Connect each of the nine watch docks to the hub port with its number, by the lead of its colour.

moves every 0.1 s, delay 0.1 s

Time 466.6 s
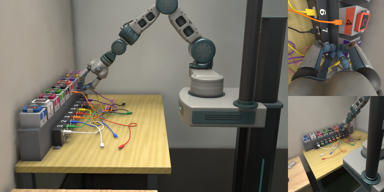C516 R426587604430572501451451572005t500487656i511500656m500510655r487500656e526492603

R493500500t500511494i485500491m500487492r517500490
R492500501t500510495i486500492m500488493r516500491
R491500501i487500493m500489494r515500492
Rt500509495i488500493
Rt500509496m500490495r514500493
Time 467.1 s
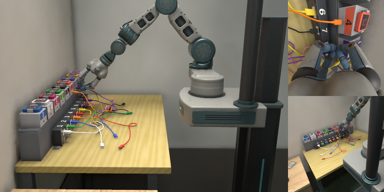C516 R426587604430572501451451572004t500487656i511500656m500510655r487500656e525493603

hold
hold
Ri488500494
R495500500
R499500500t500508496i490500494m500491495r513500493
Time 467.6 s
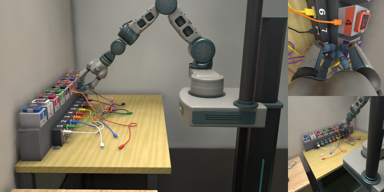C516 R426587604430572501451451572005t500486657i511500656m500510655r486500657e525493603

R500500500t500507497i491500495m500493496r511500494
R500501500t500500499i499500498m500500499r503500498
Rt500493500i508500500m500509501r494500500
Rt500491501i511500501m500511502r491500501
R500500500t500491501m500510502r491500501
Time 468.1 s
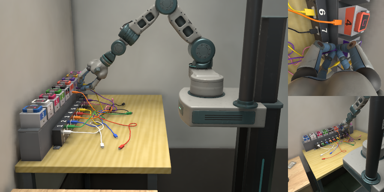C516 R426587603430571501451450572016t500481657i516500656m500516656r483500657e525492603

Rt500496501r494500501
Rr498500500
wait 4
R501499500
R502498500
R505496500
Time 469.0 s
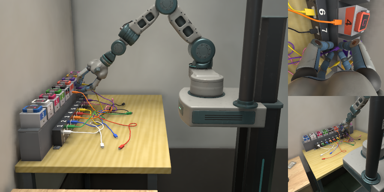C516 R426587604430571501451450572026t500477658i522500657m500522657r477500657e526492603

R508494500
R512490499
R514488499
R516487499
R514488500
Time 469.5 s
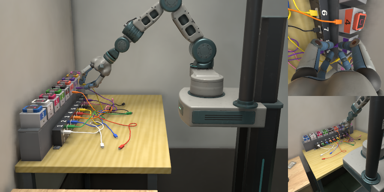C516 R432582603430571502451450572026t500477658i522500657m500522657r477500657e533488603

R512491499500499500500
R508495499
hold
hold
hold
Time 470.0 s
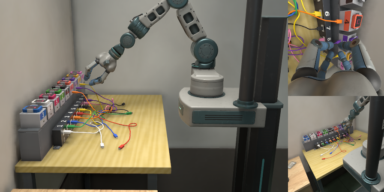C516 R436579603430571501451450571026t500477658i522500657m500522657r477500657e537486603

hold
R503500501500503500500t500506500i496500500m500495500r505500500
R506500501499506499500
R509499502499509499500t500506500i496500500e508499494
R511500503498512498500i496500500m500496500r504500500e508499493
